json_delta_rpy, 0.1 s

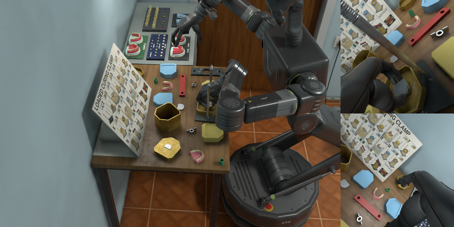R 432 -218 251, 0 0 -100, 100 0 0, 96, tips 15 -10 123, 24 102 126, 6 104 126, -10 40 66, -21 39 60. L 371 -31 46, 2 4 -100, -95 31 0, 27, tips 15 -26 124, 24 -68 125, 7 -68 125, -10 -42 56, -22 -42 51. Base. Camera 698 1188 1219, -9 -71 -70, -99 15 -3

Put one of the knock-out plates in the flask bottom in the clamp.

{"left": {"grip": 0.12}}
